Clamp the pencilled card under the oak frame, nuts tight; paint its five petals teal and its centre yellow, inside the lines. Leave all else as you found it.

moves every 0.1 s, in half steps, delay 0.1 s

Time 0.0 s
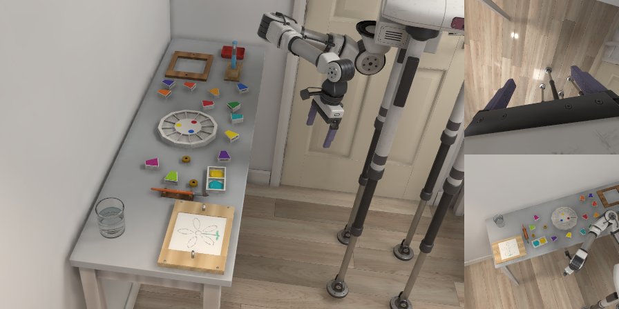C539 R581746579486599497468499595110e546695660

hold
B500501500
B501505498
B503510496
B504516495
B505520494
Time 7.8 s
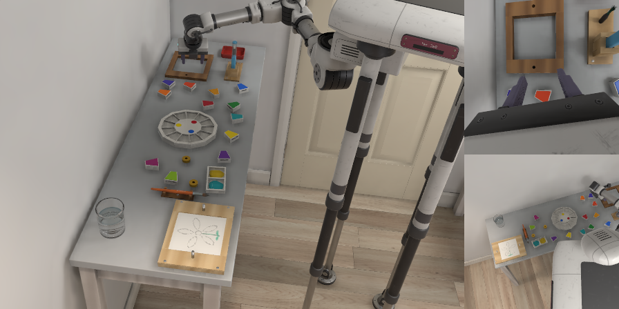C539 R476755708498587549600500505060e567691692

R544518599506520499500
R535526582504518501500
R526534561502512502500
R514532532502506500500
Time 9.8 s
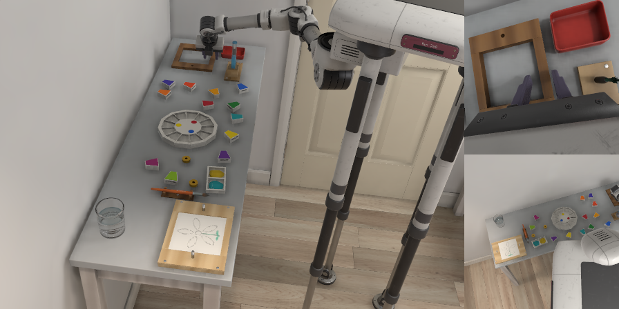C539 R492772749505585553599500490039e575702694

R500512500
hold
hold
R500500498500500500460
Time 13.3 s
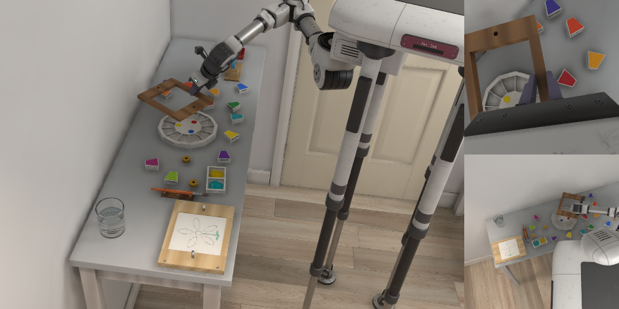C539 R478755649459585534562499578020e567688691

R482496410498462502500
R481496408498462500500
R482496410500462500500
R484496409500462500500
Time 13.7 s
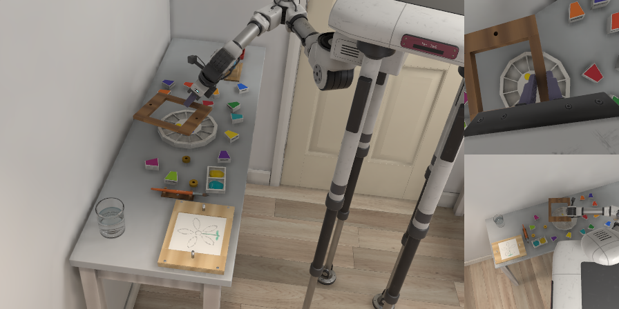C539 R474754629451585520538500593020e559688689

R486498409498462502500
R488498409498462502500
R492498408498462500500e454502474
R494498408498462500500e456498474
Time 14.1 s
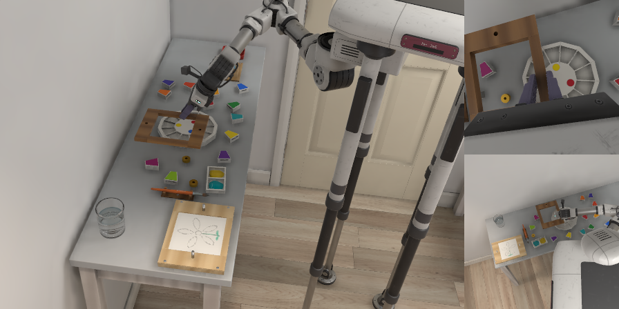C539 R471754609447585506510499600020e549690684

R496498410498462500500
R498500409498464500500
R502500409498464500500
R504500407498462500500
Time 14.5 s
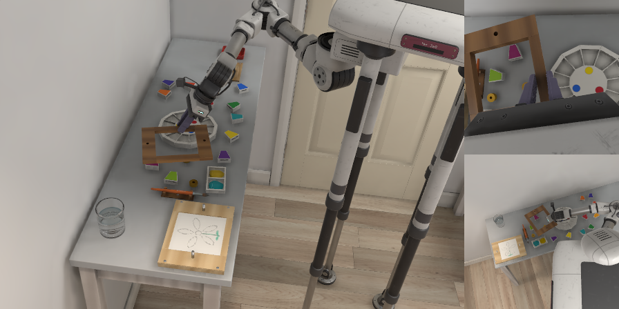C539 R470754590448585491482500598020e539690678

R504500409500462500500
R504500409498462500500
R506502408498462500500e458502461
R504502411498462502500
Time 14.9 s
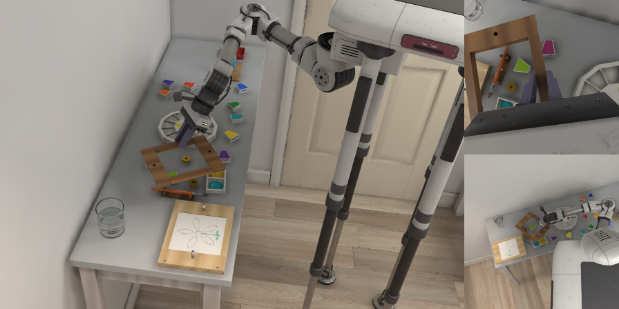C539 R471755570453585476455500589020e529691670

R504502411498462500500
R502502409498462500500
R502502409498462500500
R502504411498464500500
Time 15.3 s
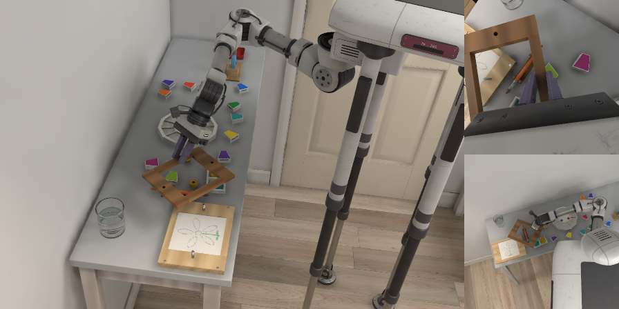C539 R472755550461585464431500573020e519692660

R500504411498464500500
R498504411500462500500
R498502411500462500500
R498502411498462500500
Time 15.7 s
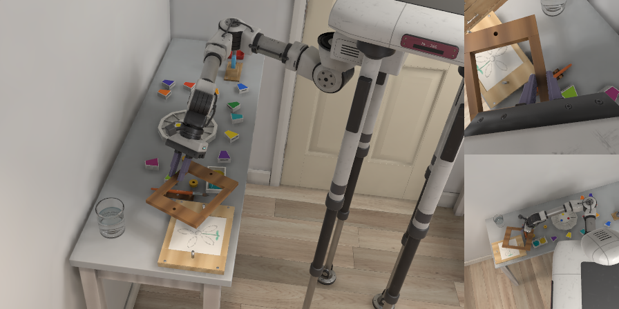C539 R472756531473585455414499551020e511695646

R498504411498462500500
R498504413498464500500
R498502424498468500500
R499502436498472500500
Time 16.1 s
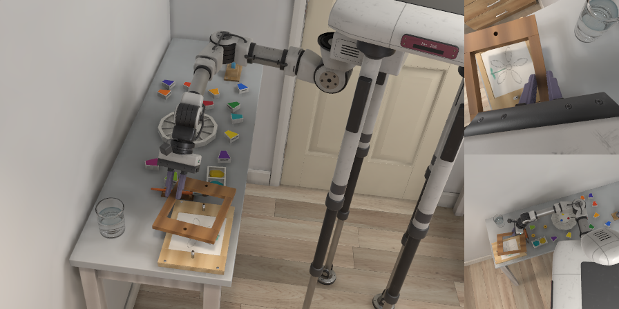C539 R471758512487585449403500525020e504700631

R498500456500480500500
R498500474500490500500
R500500488498496500500
hold
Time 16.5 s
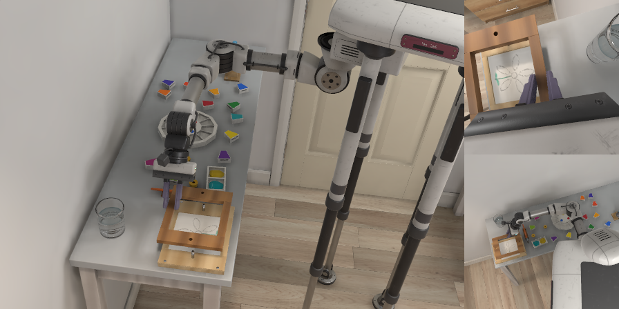C539 R471758503493585448401500513020e502703621

hold
R498498502500500498500
hold
hold
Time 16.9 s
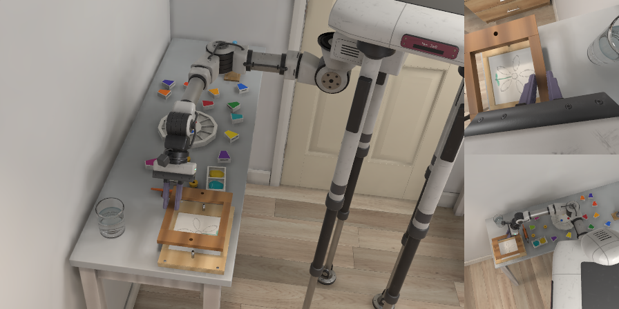C539 R471758503493585447401500512020e502703621

R504504497
R505510495
R507518493500500498500
R507522493500498498500
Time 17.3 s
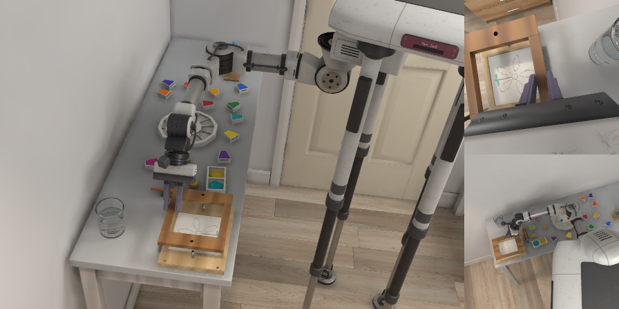C539 R472759502493585447401500512020e502704621

R505520495
R502512498
R502506500
hold
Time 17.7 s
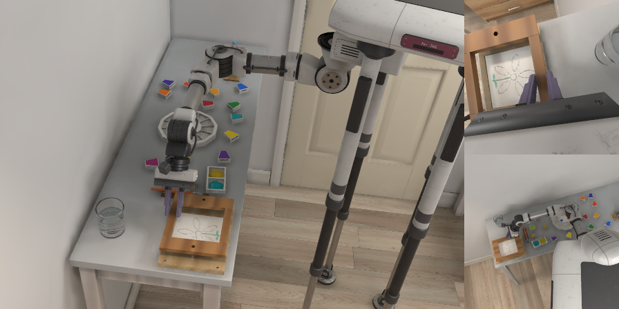C539 R472763502494585447401500511020e501706620

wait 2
R500500500
R498506500
R498510500
R500510500
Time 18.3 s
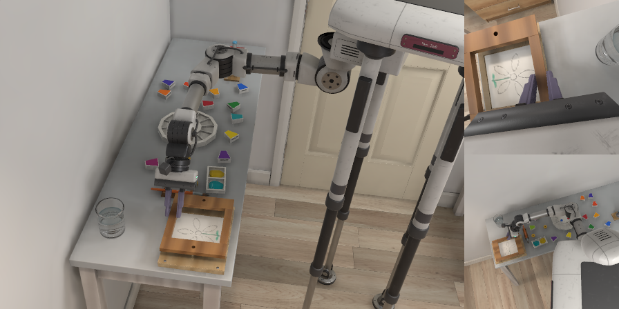C539 R472764502494585447401500511020e501707620

R502510500
R502510500
R500510500
R500510500
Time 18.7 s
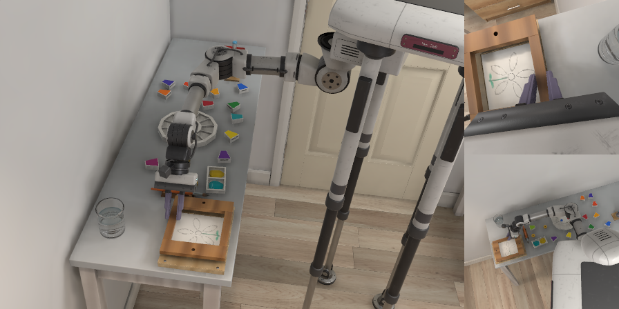C539 R473766501494585447401500511020e501708619

R500510500
R500508500
R500510502
R500512502
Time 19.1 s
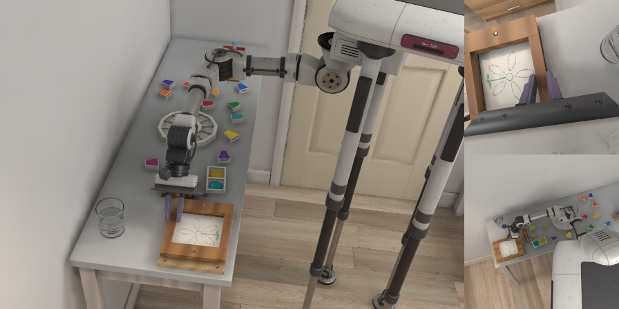C539 R472768501495584446401501511020e502709620

R500512500
R500512500
R500512500
R500516500
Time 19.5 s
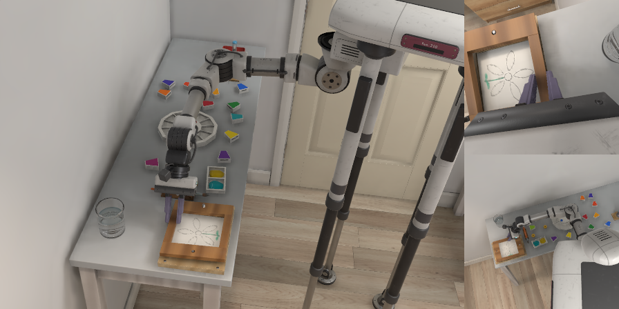C539 R472770501495584446401501512020e502710620

R500500500500500500500
R500500500502500500500
hold
hold
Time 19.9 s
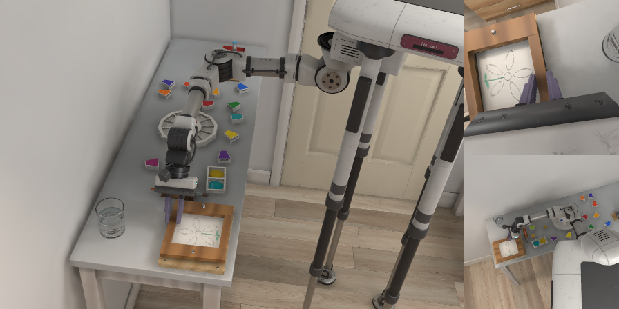C539 R472770501495585447401501512020e502710620

R500498500
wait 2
R500500500500500500500
R500502500
R500506500
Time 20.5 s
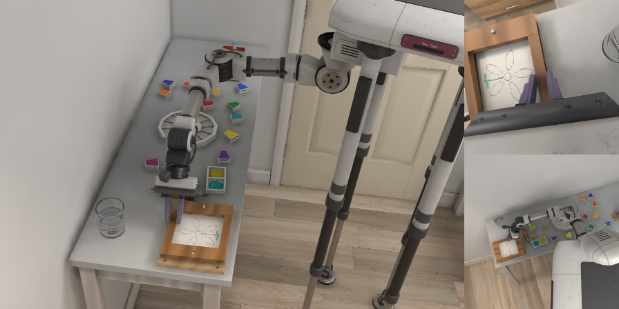C539 R472770501494585447401501512020e502710619

R500508500
R500510500
hold
R500508500
hold
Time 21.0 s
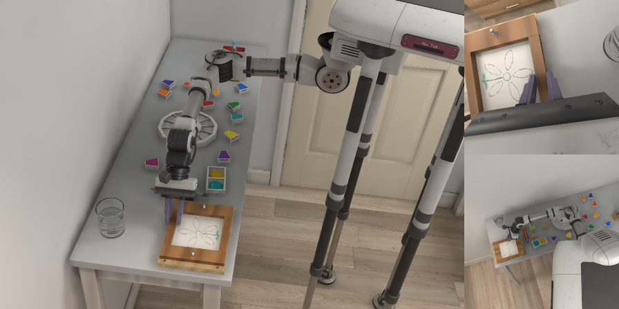C539 R472771501494585447401501512020e502710619

hold
R500500500
hold
hold
hold
R500500500500500500518
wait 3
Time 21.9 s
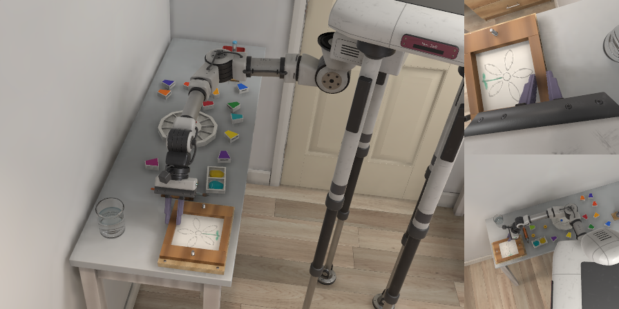C539 R472771501494585447401501512020e502710619

hold
hold
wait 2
R500494500
R501486504500502500503
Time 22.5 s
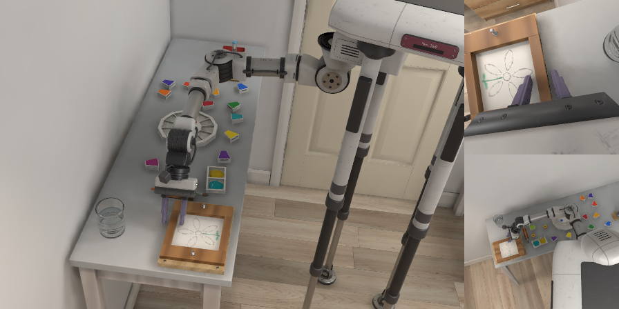C539 R472771501494585447401501512038e502710619

R504468516502508500500
R508454529502516500506
R513462549502526500500
R515478565502532500510
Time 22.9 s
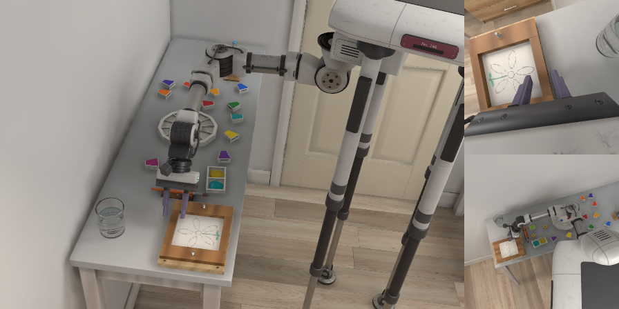C539 R473765505491585448402501518038e502705622

R516490571504536497500
R518494570504536497503
R520498570504536497500
R518502570504536497500
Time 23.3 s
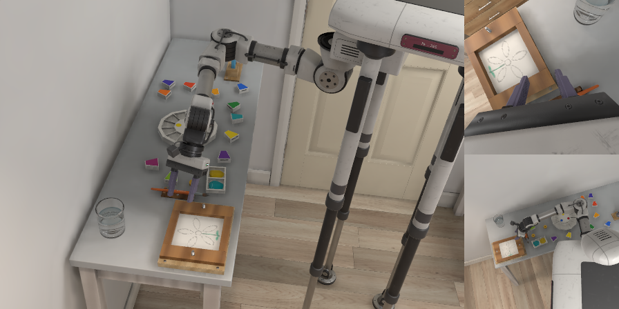C539 R477761519479586454409501542051e505698635

R518504570504538497500
R518506570504538497500
R518508570504536497500
R517512568504536497500
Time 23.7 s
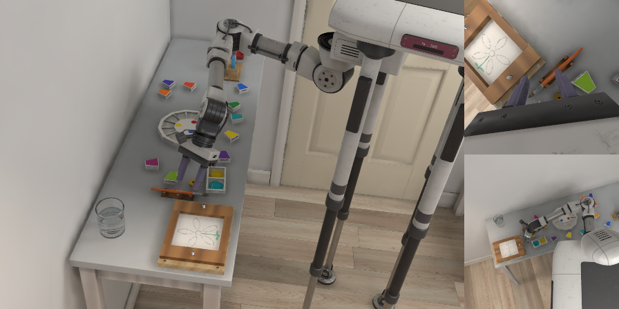C539 R480762534468587463424501565051e510694645

R516516560504532497500
R513520549502526498500
R508522529502516500500
R504522512502506500500
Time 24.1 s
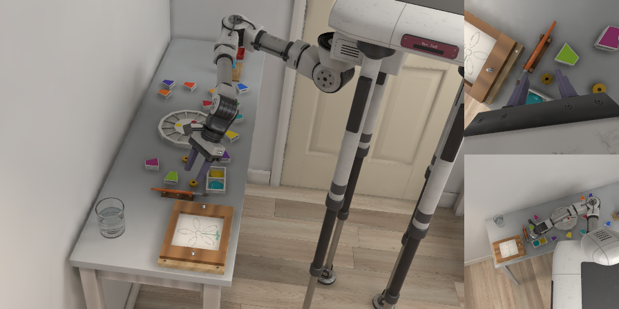C539 R484765547462588472442500581051e514695652

R500514502
R498506500
hold
R500500500
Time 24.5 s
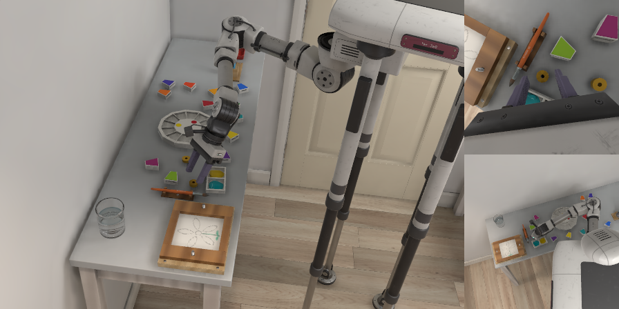C539 R484768549461589474444500583051e514696652

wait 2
R498506498500500500495
R495514497500500500491
R493524495
R495530495
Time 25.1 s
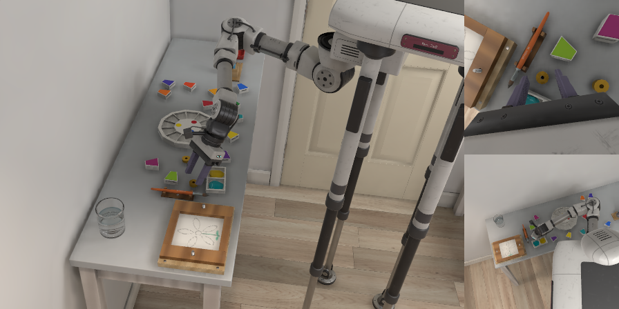C539 R483770548461589474444500583050e514697652

R498526498
R500518500
R500510500
hold
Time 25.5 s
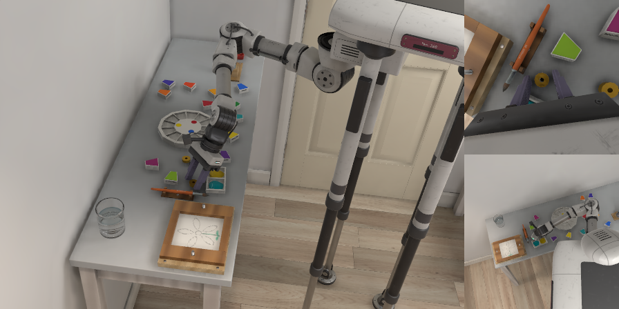C539 R483775548462589474444500583042e513701651

hold
R500500500500500500460
R500500500500500500460
R500500500500500500460
R500500500500500500463
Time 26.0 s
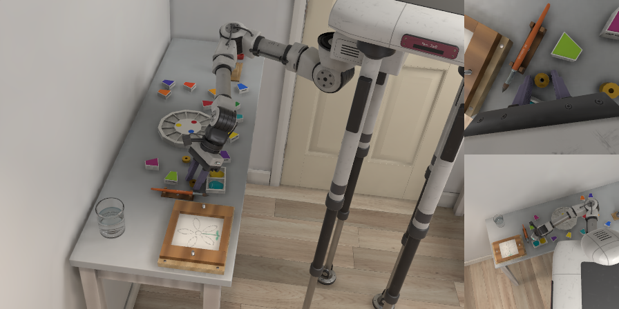C539 R483775548461589474444500583030e513701651

hold
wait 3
R500490500
R502478500
R505460493e500470498
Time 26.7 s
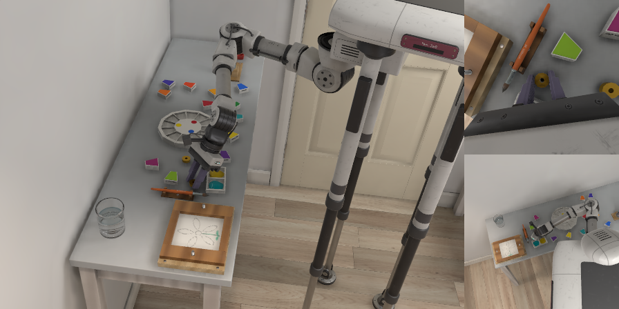C539 R483775548462589474444500583027e513701651

R512446482500498500500e497462490
R527442458500492500500e488462471
R542450436500488500500
R550462423500488500500
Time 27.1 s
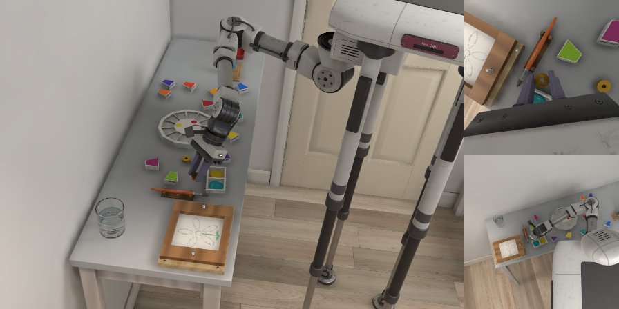C539 R486764544462589473442500581027e512694648

R552474420500488500500
R543490428500490500500
R528502438498490500500
R511510460
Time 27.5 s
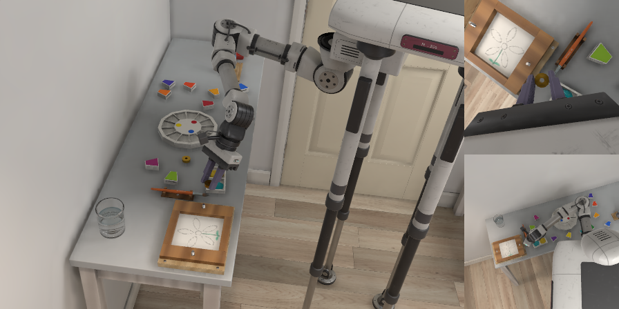C539 R496759527465589470435500576027e506691634

R499512480500498500500
R495510493
hold
hold
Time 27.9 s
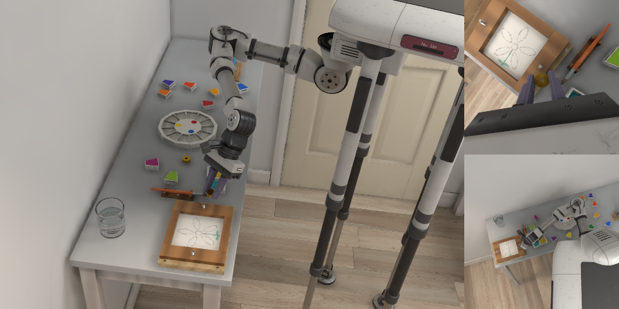C539 R497761521465589469433500574027e504693628

R500500500
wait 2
R495500495
R488500489
R481504482
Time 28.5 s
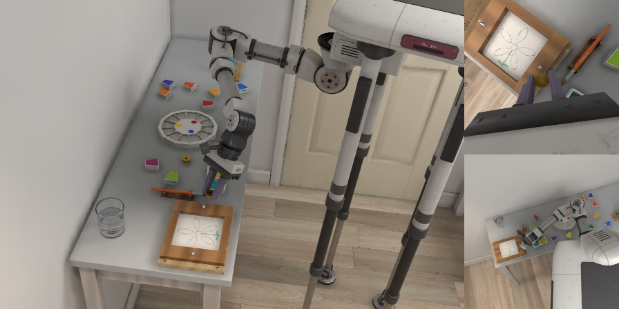C539 R497761521465589469433500574027e504694628

R477508477
R481510482
R490510489
R495506495
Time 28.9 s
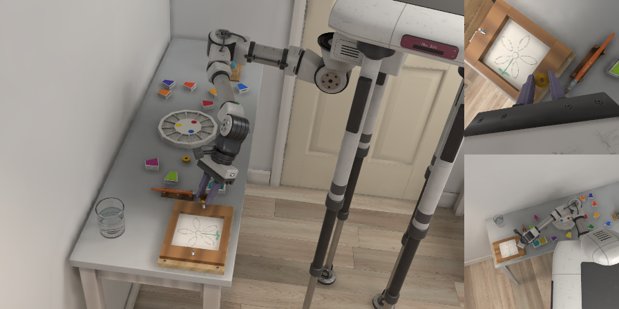C539 R493763517466589469433500574027e503695624

R498504498
hold
hold
hold
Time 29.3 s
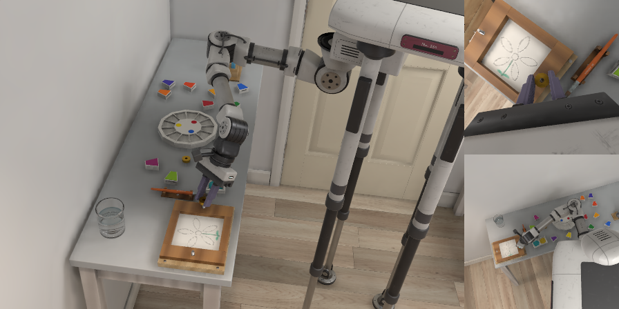C539 R492764516465589469433500574027e502696623

hold
R500504500
R500508500
R500510500
R500508500
R500508500
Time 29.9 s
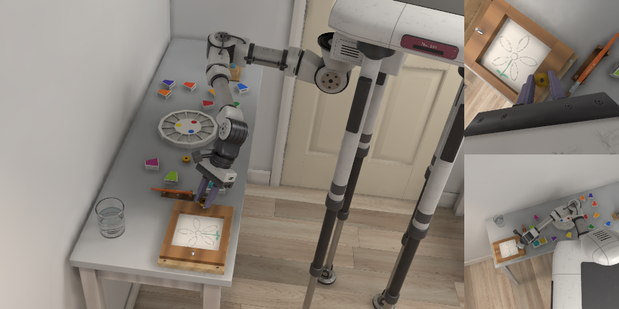C539 R492765516465589469433500574027e502697623

R500508500
R500506500
R498504502
R500504500
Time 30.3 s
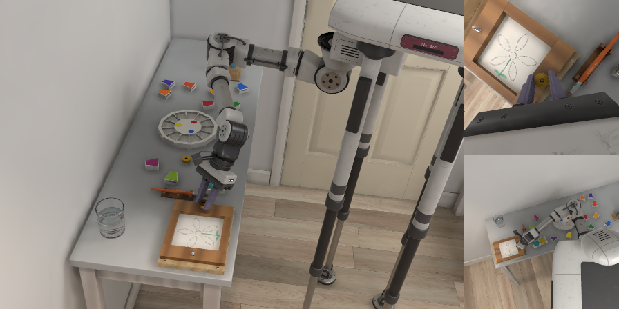C539 R492767516465589469433500574027e502698623

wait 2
R500502500500500500514
hold
R500502502503500495500
R500502502509500489500
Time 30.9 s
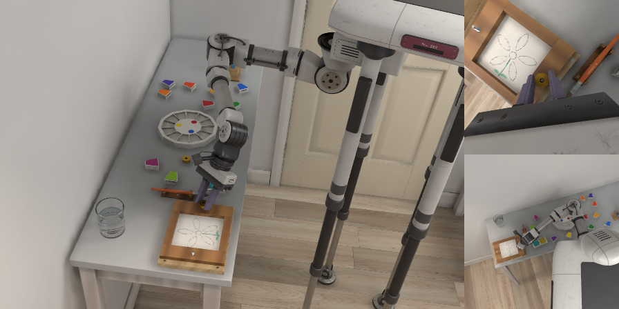C539 R492767516465589469433500574029e502698623

R500502502516500484500
R502504502519500479500
R502504502521500477500
R502502502523500475500
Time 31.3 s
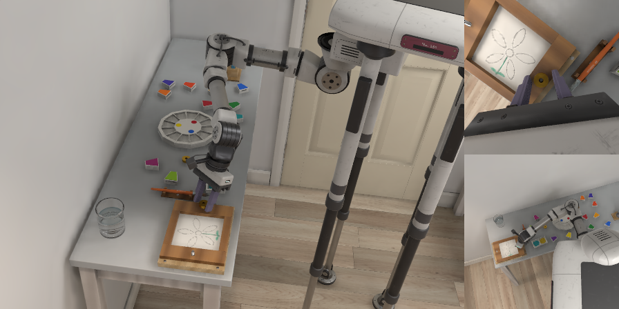C539 R492768517476595478433500574041e502696619

R502500502523500475500
R502500502521500477500
R503502504518500481500
R502500502512500486500
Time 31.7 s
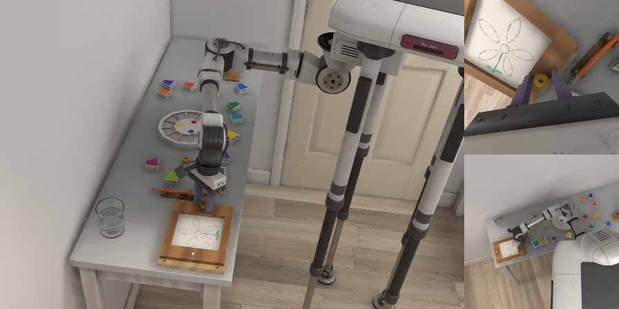C539 R493768517494600494433500574041e501696610

hold
R500500500
hold
hold
R502500500500488500500
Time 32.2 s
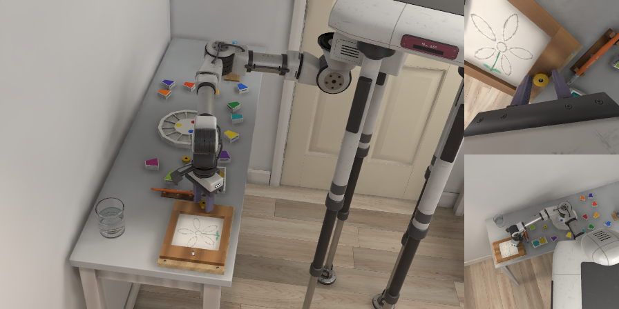C539 R493768517500600499433500574041e501697607

R502500500502468500500
R502500500500440500500
R500500500500414500500
R500500502500402500500
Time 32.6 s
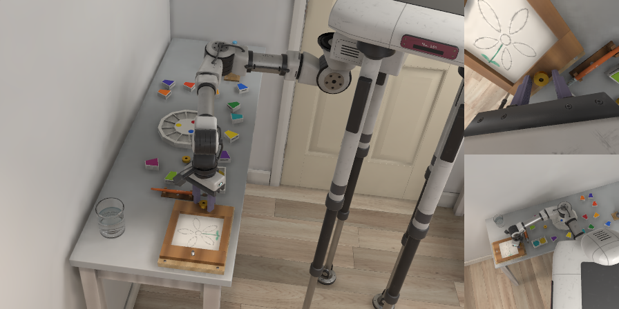C539 R494768517500600500417500556041e501697607

R500500500500398500500
R500500500500398500500
R500500500500398500500
R500500500500400498500
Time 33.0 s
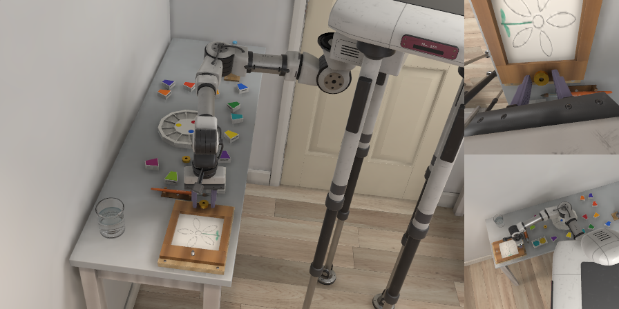C539 R494768517500600500401500486041e500698607

R500500500500400498500
R500500500500398500500
R500500500500398500460
R500500500500398500500
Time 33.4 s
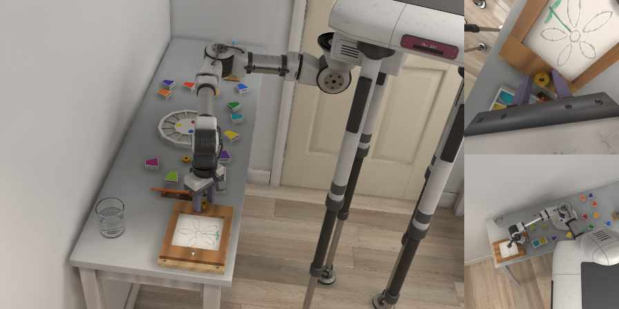C539 R494768517500600500437500422041e500699607

R500500500500414500500
R500500500500484500500
R500500500500560500500
R500500502500600500500
